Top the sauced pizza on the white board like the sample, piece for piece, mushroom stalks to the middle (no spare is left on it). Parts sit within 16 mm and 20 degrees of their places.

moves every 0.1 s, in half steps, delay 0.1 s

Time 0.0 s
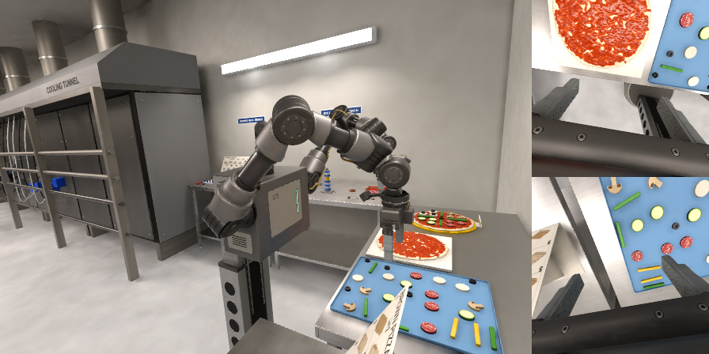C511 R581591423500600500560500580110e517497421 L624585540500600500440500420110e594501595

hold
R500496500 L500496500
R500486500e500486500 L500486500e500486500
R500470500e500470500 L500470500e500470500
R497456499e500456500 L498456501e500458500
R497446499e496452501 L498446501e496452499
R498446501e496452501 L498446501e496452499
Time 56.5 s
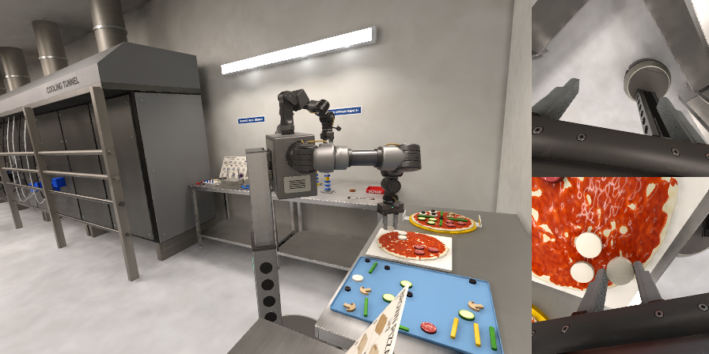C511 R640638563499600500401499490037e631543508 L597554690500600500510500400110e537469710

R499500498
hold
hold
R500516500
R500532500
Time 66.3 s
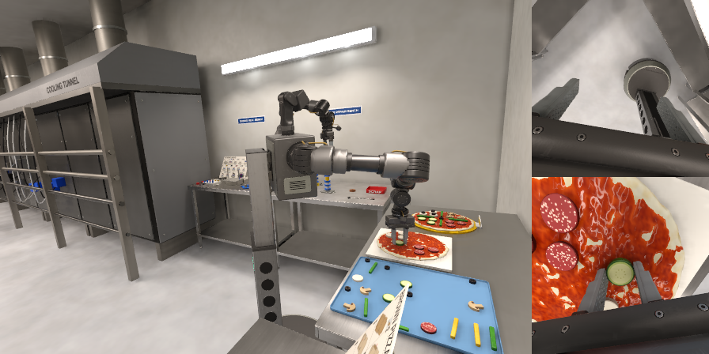C511 R640646539500600500400500507037e627548488 L597553690500600500510500400110e537469709

hold
hold
hold
hold
R500482500
R499464496499500498506
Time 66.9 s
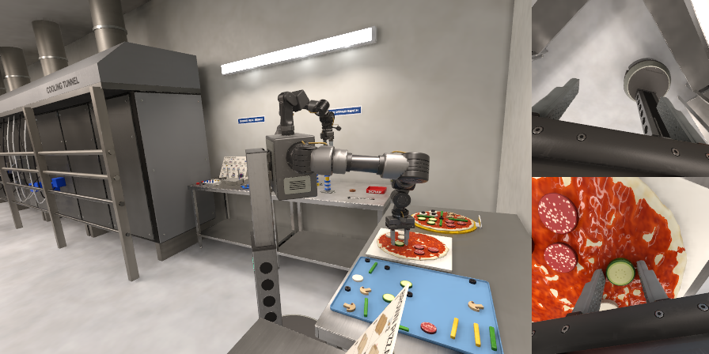C511 R640647539500600500400500507046e627548488 L597553690500600500510500400110e537469709

R490450478
R480450454500500500500e486458450
R472456427
R466470408
R462482397
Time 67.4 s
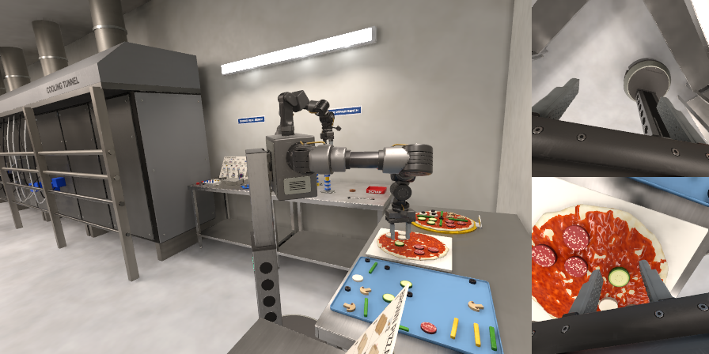C511 R636635528501600500400501507052e624540478 L596554690500600500510500400110e537469709

R461490395
R461496395
R462500397e433490411
R460506399
R462510397
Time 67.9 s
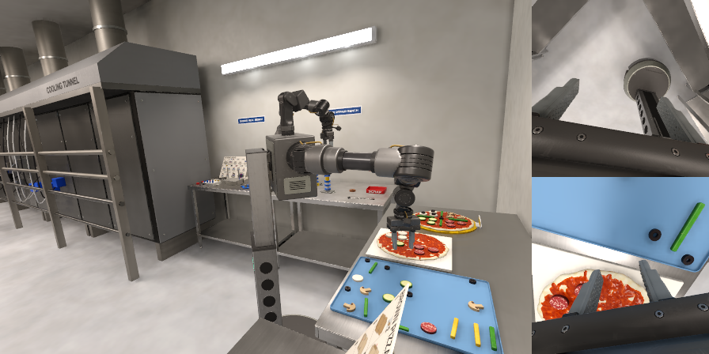C511 R626633501500600500400500507052e609538453 L597553690500600500510500400110e537469709

R460518398
R462524399
R466534408
R470540421
R480542448
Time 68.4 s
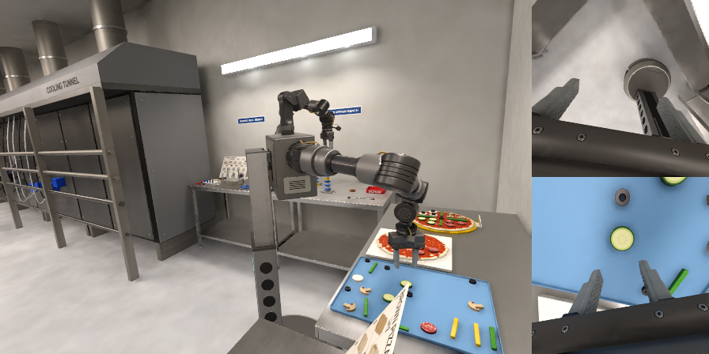C511 R616640476500600500400500507052e588540434 L596553690500600500510500400110e537469710

R490540472
R498526488
hold
hold
hold
hold
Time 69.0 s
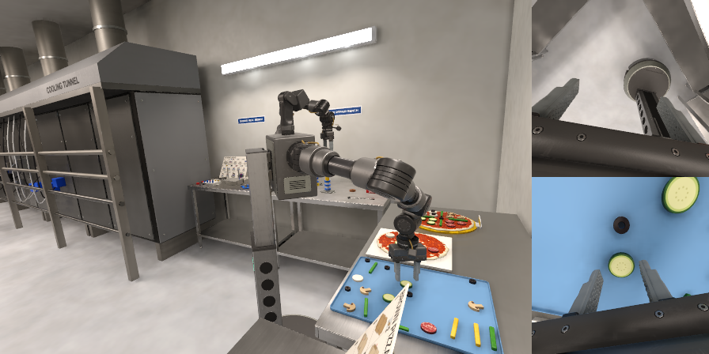C511 R614646470500600500400500507052e582543431 L597553690500600500510500400110e537469709

hold
R499518503
R499534503
R498530501e511508507
R500516500
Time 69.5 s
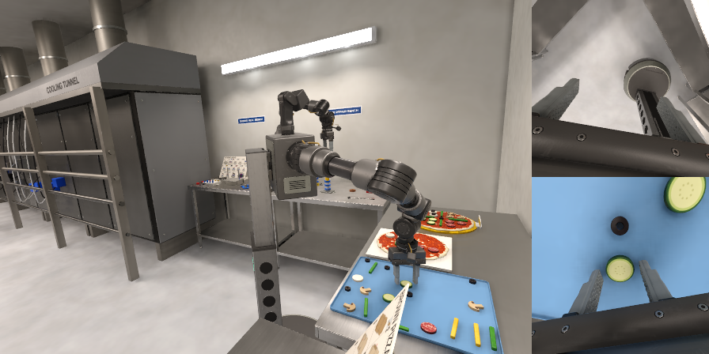C511 R614651471500600500400500507052e583545432 L596553690500600500510500400110e537469709

hold
hold
hold
R500500500500500500483
hold
hold
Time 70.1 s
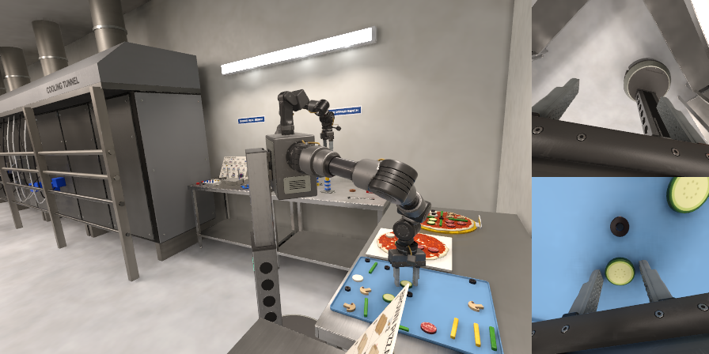C511 R614652471500600500400500507052e584545433 L596553690500600500510500400110e537469709

hold
hold
hold
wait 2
R500482500
R501462504
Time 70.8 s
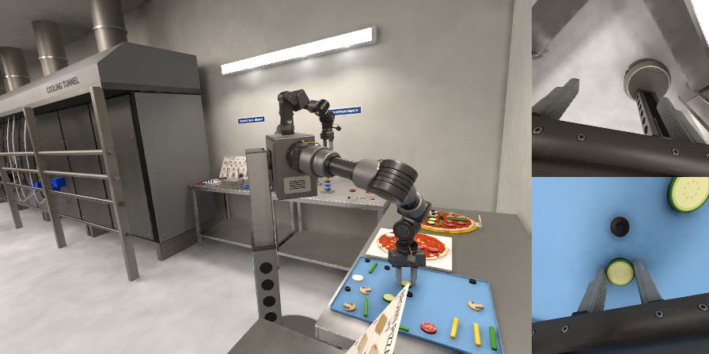C511 R614652471500600500400500507037e584545433 L596553690500600500510500400110e537469710

R504444518500496500500
R508438540500490500500
R513442567500484500500
R519452591500480500500
R522466605501480502500e589480566
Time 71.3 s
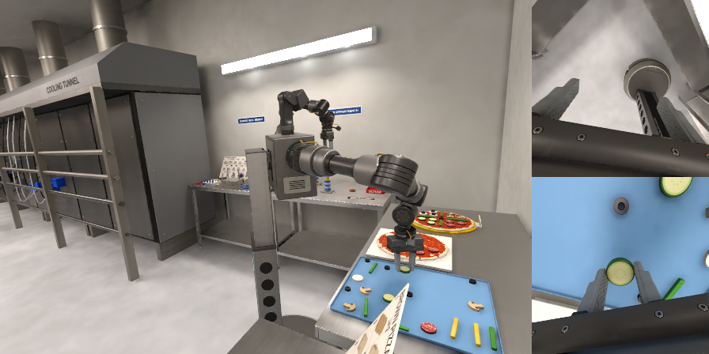C511 R616639478501600500400501501037e587540434 L596553690500600500510500400110e537469709

R522476611501480502500e592484576
R520482612500480500500e589492585
R520488612500478500500e585496591
R521494609500480500500
R522496611500480500500
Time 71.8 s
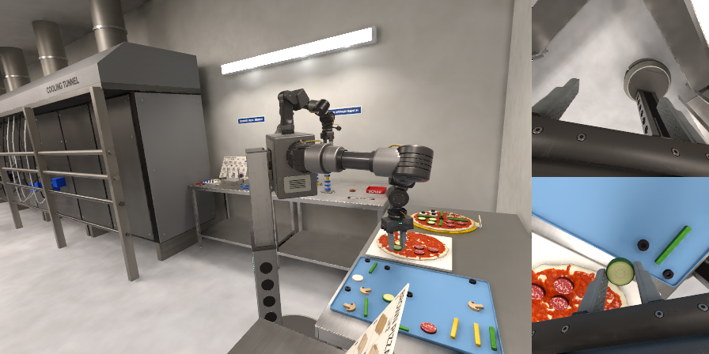C511 R621633506500600500402500483037e609537453 L597553690500600500510500400110e538468710

R522500611500480500500
R522506611501478502500
R520512605502478499500
R518518593502480499500
R513526567500484500500e523518570
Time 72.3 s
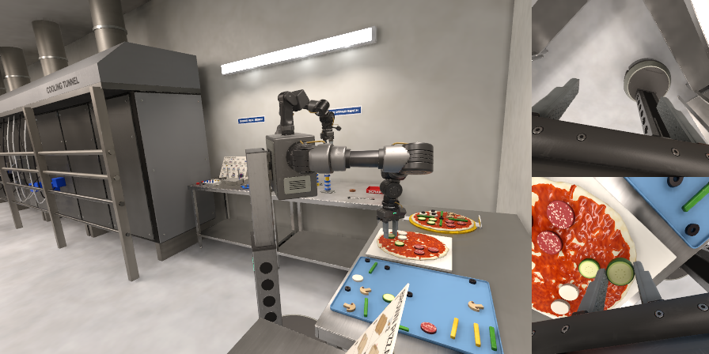C511 R627633534500600500406500465037e625539479 L597553690500600500510500400110e537469709

R509526543500488500500e514514552
R503518520
hold
hold
hold
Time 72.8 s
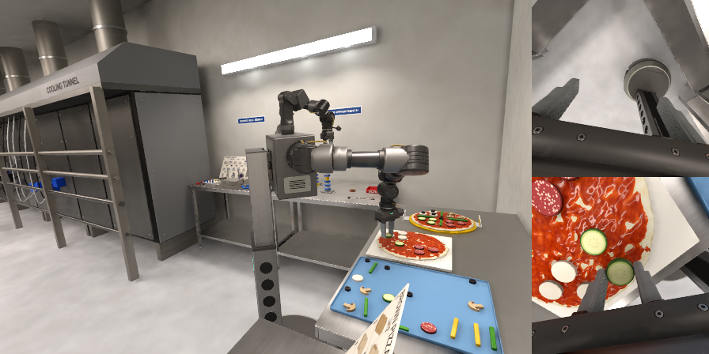C511 R629638545500600500410500456037e628542491 L597554690500600500510500400110e537469710

hold
R500516500
R500532500
R500538500
R500534500
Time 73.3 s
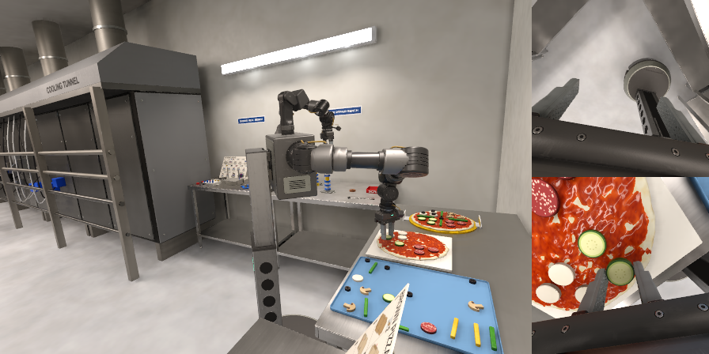C511 R629641544500600500410500457037e628545491 L596553690500600500510500400110e537469710

R500524500
R500514500500500500509
hold
hold
hold
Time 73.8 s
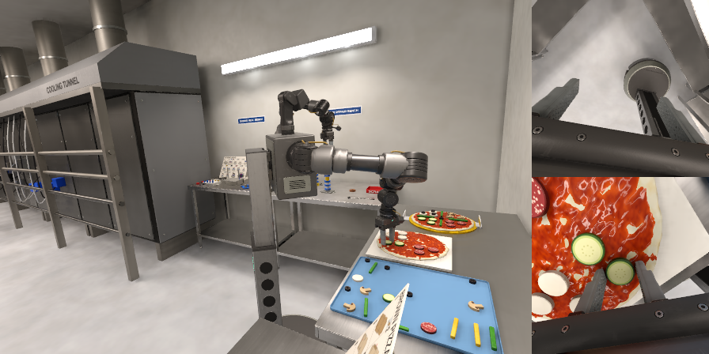C511 R629647544500600500410500457046e628549492 L596553690500600500510500400110e537469710

hold
hold
R499482498
R498464494500500500506
R493452475
R486452448500502500500
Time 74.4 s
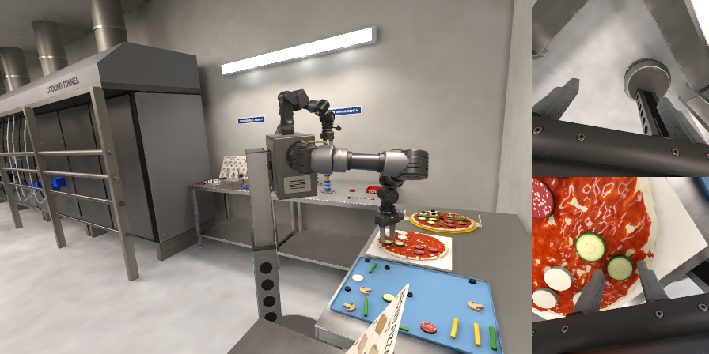C511 R629642544500600500410500457046e628546491 L597553690500600500510500400110e537469710

R478460421500504500500e476464419
R472470402500506500500e464470404
R468480390500506500500e452478394
R465486389500506500500
R461492391
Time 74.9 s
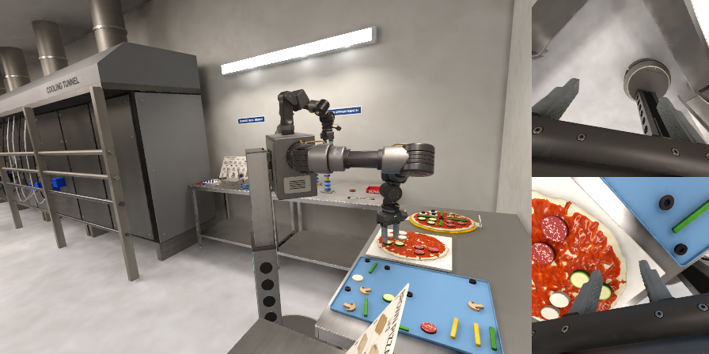C511 R623634521501600500408501460052e620538470 L597553690500600500510500400110e537469710

R461496395498504501500
R459498396498506501500
R458500394500506500500
R456502394501506502500
R453506396500506500500
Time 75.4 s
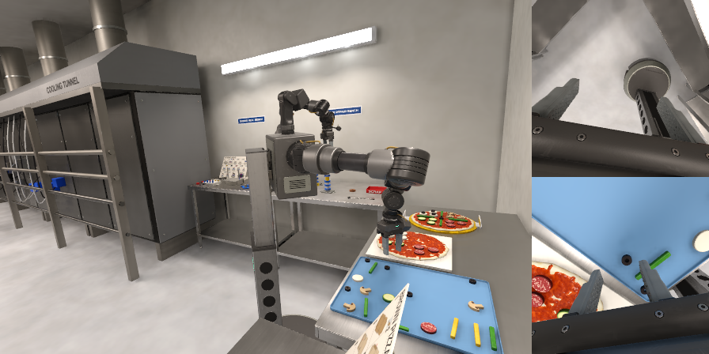C511 R612633494501600500406501465052e600538444 L597554690500600500510500400110e537469710

R451510396500506500500
R450512399
R450516399498504501500
R449524403498506501500
R452532411500506500500
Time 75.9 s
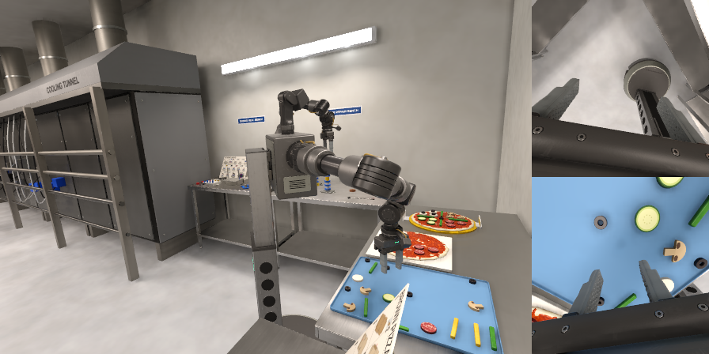C511 R599636468500600500405500469052e570539426 L596553690500600500510500400110e537469710

R456538422500506500500
R468540446
R483538470498504501500
R495524487
hold
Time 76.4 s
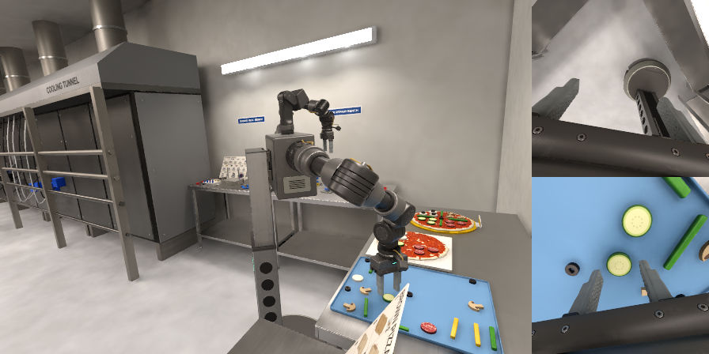C511 R591646453500600500404500473052e553540421 L596553690500600500510500400110e537469710

R500502500
R498500501
hold
hold
R502506506
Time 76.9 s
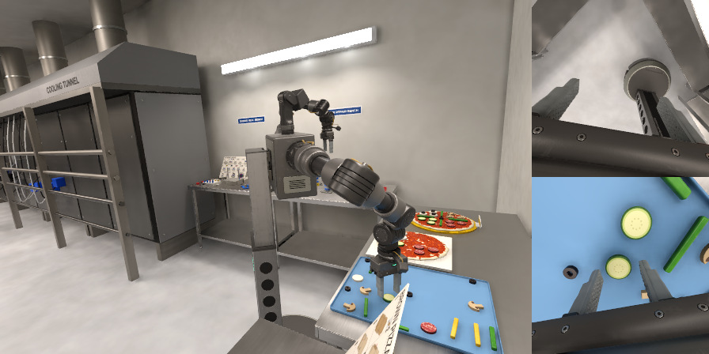C511 R591646453500600500404500473052e554540421 L596553690500600500510500400110e537468710

R503512508
R502520506
R501524502
R500522500
R500512500
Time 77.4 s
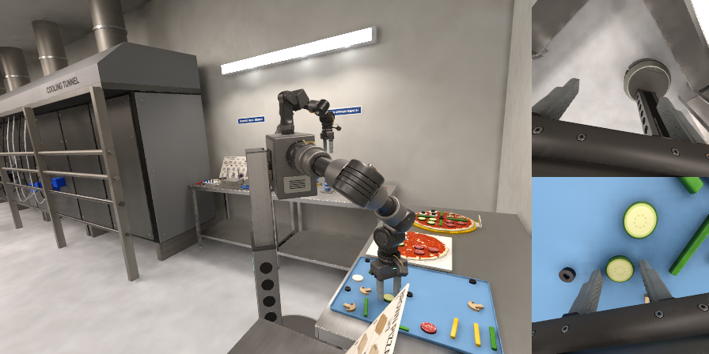C511 R591651454500600500404500473052e557541422 L597553690500600500510500400110e537468710

hold
hold
R500500500502500499483
hold
R500500500500500500500
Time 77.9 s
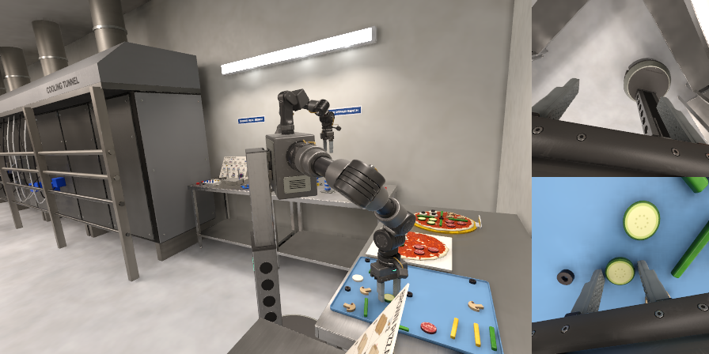C511 R591652454500600500404500473041e557542422 L596553690500600500510500400110e537468710

hold
hold
hold
R498484501
R501464504
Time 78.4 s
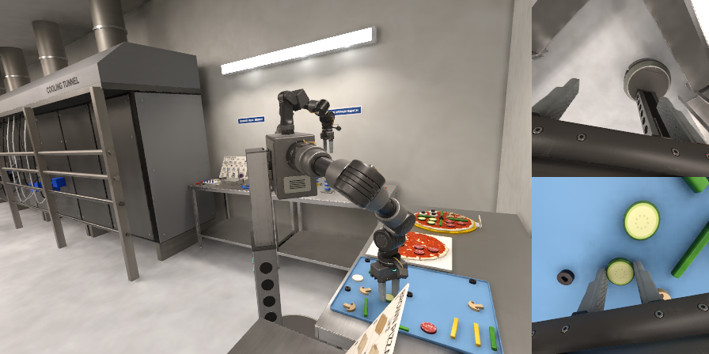C511 R591651454500600500404500473037e557542422 L597553690500600500510500400110e537468710

R508446516
R519440536500502500500
R534446560500504500500
R545456580500506500500
R552466592500506500500
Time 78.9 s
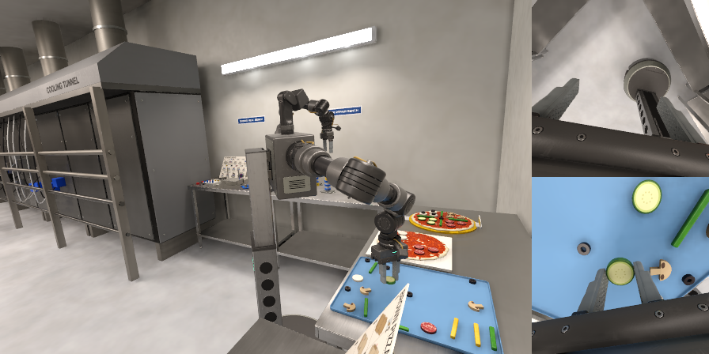C511 R596638463500600500403500475037e559540422 L596553690500600500510500400110e538468710

R552476594500506500500e616494546
R553482596500506500500
R550486595500506500500
R549490597501506502500
R551494597501506502500
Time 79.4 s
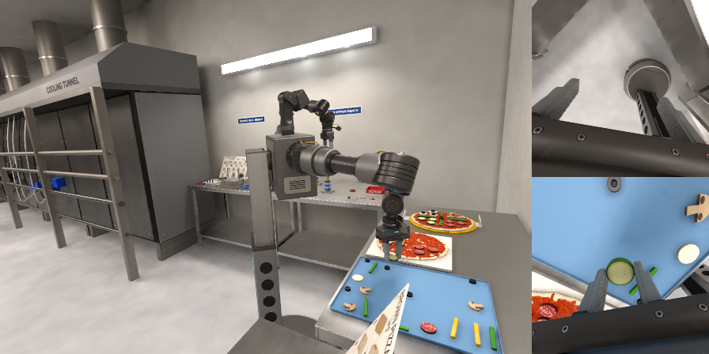C511 R609633487500600500402500480037e587539434 L597553690500600500510500400110e537469709

R553496596500506500500
R554500598500506500500
R554504598500506500500e581498590
R550508595502506499500
R549512591502506499500
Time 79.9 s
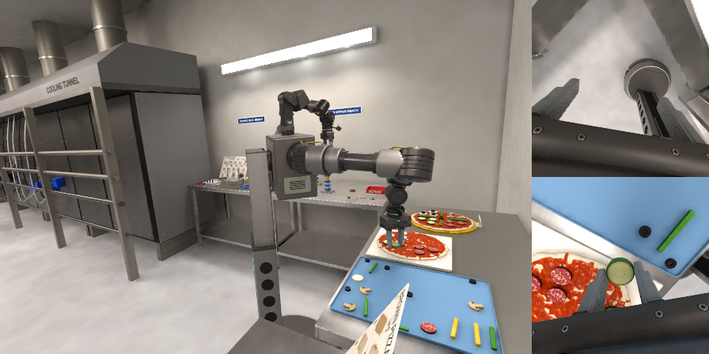C511 R623633512500600500401500485037e611539456 L597554690500600500510500400110e537469709

R544516582500506500500
R533522558
R522524537501504497500
R509518518
hold
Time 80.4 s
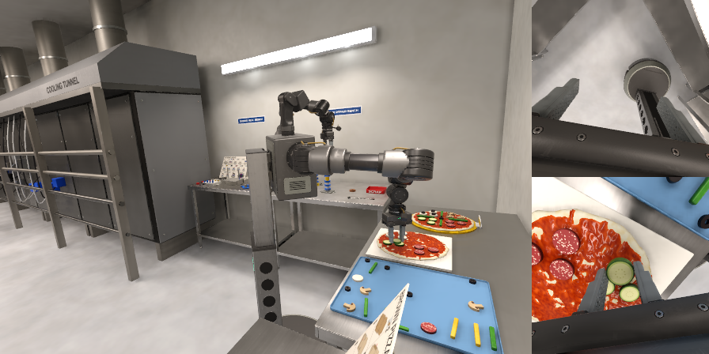C511 R632638528500600500401500490037e622543473 L597554690500600500510500400110e537469709

R500500500500500500500
hold
hold
R499516498
R499532498
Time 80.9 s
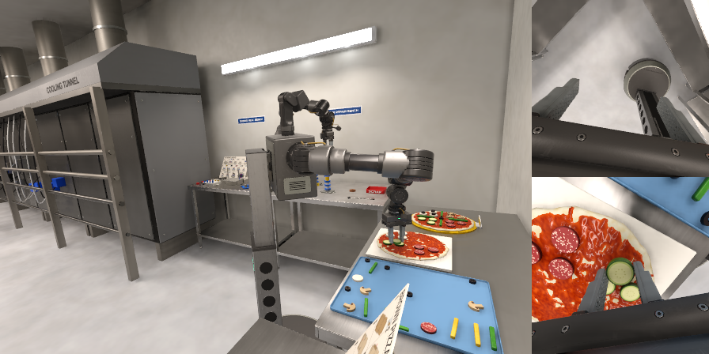C511 R632638528500600500401500490037e622544474 L597553690500600500510500400110e537469709

R499538498
R500532500
R500524500
R500514500500500500509
hold
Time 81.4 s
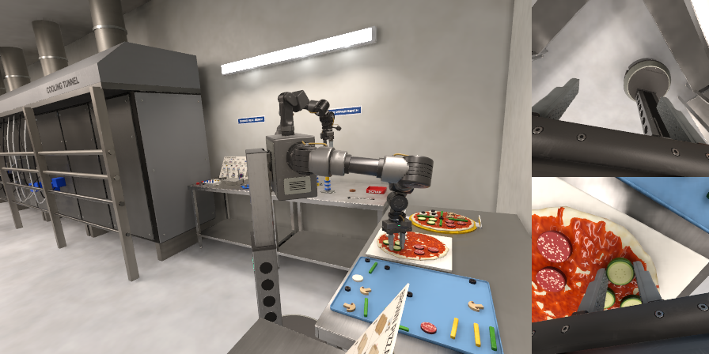C511 R632646528500600500400500490037e622549475 L597553690500600500510500400110e537469709

hold
hold
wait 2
R500482500
R497464497500500500504
R487452481
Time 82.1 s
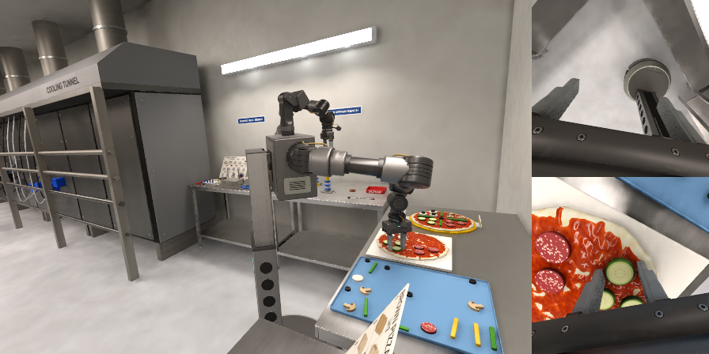C511 R632646528500600500400500490046e622549475 L597553690500600500510500400110e537469709

R472450457
R455458433
R444470418e452474419
R435482413
R431486414
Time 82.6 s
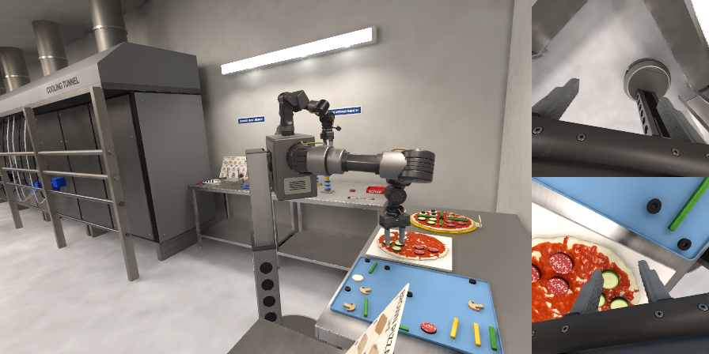C511 R624635516500600500400500490050e615542461 L597554690500600500510500400110e537469709

R430492415
R430496415
R426500416
R425504418
R423508419
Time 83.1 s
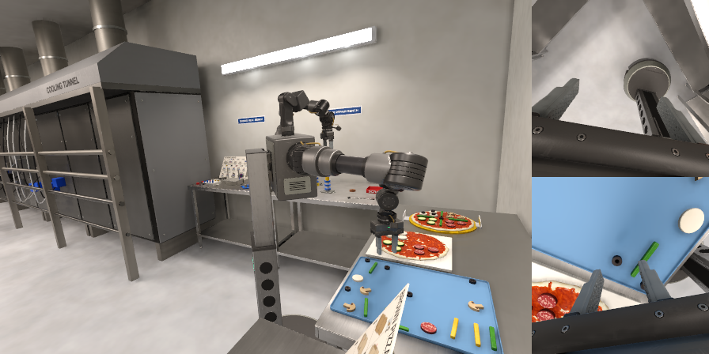C511 R606633494500600500400500490050e595541439 L597553690500600500510500400110e537469709

R424512423
R420518424
R419524427
R426532435
R438540443
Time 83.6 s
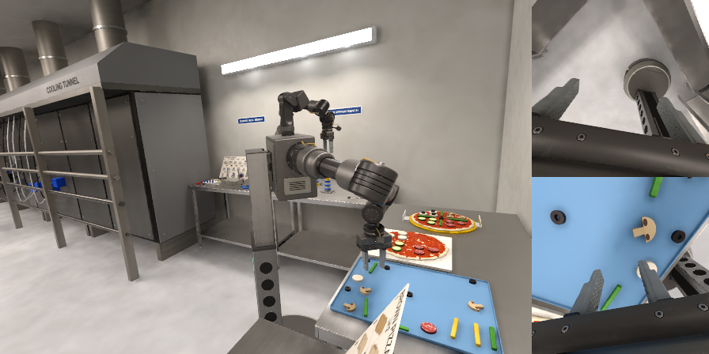C511 R585637474500600500401500490050e564542424 L596553690500600500510500400110e537469709

R459544461
R477540478
R491526493500498500500
hold
hold
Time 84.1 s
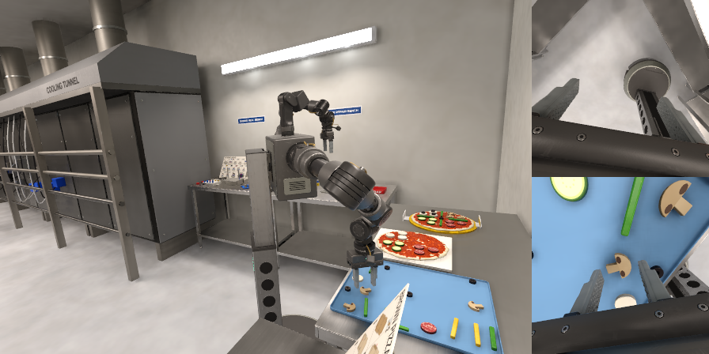C511 R575646465500600500401500489050e551542421 L596553690500600500510500400110e537469709

hold
hold
hold
R503506503500496500500
R506512504500494500500
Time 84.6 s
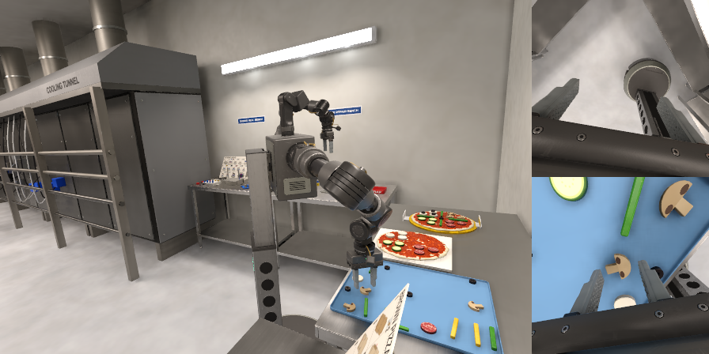C511 R575646465500600500401500489050e551542421 L596553690500600500510500400110e537469709

R504520505
R501524502500498500500
R500522500
R500512500
R500504500
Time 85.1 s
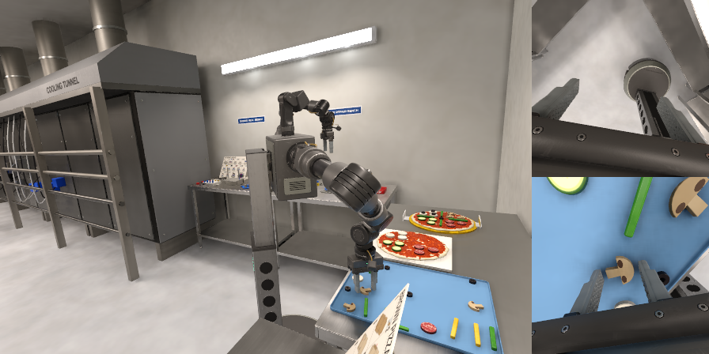C511 R576651466500600500401500486050e554544421 L597553690500600500510500400110e537469709

hold
R500500500
R500500500500500500485
hold
hold
hold
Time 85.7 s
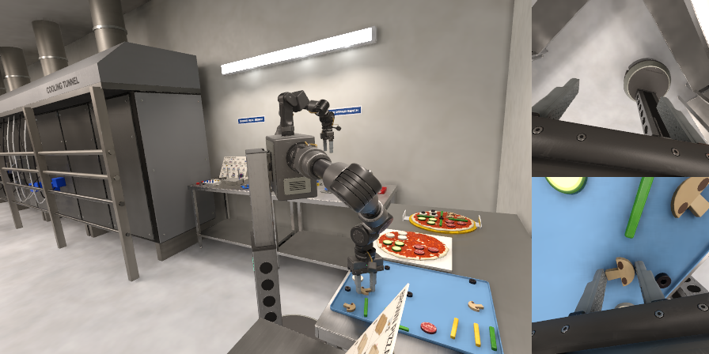C511 R576652466500600500401500486037e555544422 L596553690500600500510500400110e537469709

hold
hold
R500482500
R503464503500498500500
R518450515500482500500
R538446529500464500500
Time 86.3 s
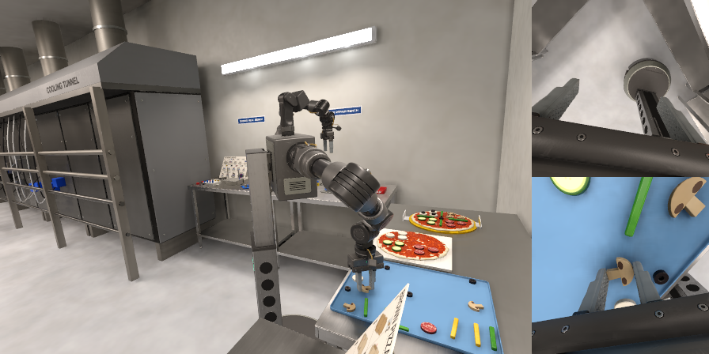C511 R576648466500600500401500486035e553543421 L597553690500600500510500400110e537469709

R565450545500446500500
R582460558500434500500
R590470564500430500500e620500545
R591478566498428501500
R593482565500428500500
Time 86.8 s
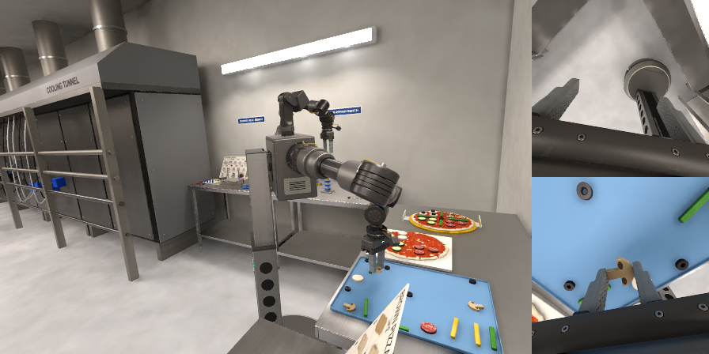C511 R592637478500600500418500442035e572543426 L597553690500600500510500400110e537469709

R591486566500428500500
R592488567500428500500
R592490567500428500500e593480571
R593492567500428500500e589470577
R595492566500428500500e578474576 Le499502498
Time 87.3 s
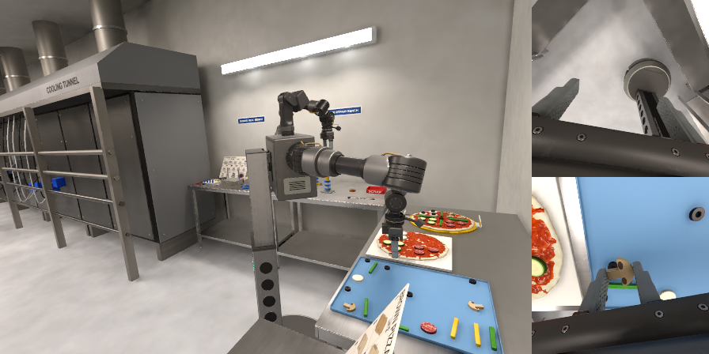C511 R616633494500600500470500405035e598541442 L596553690500600500510500400110e537469709

R592494567500428500500e567488576 Le499500498
R592496567502428499500e561492578
R591500566502428499500
R593500565499426498500
R593502567499426498500
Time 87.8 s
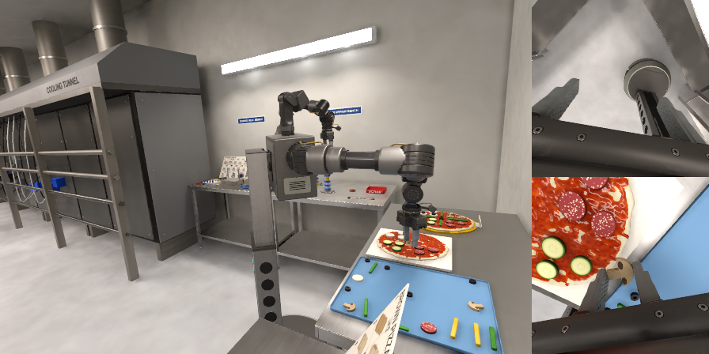C511 R640632511499600500533500406035e616537463 L596553690500600500510500400110e537469709

R593504567500428500500
R593506567502428499500
R591508566501428497500
R585512561499426498500
R579516555499428498500
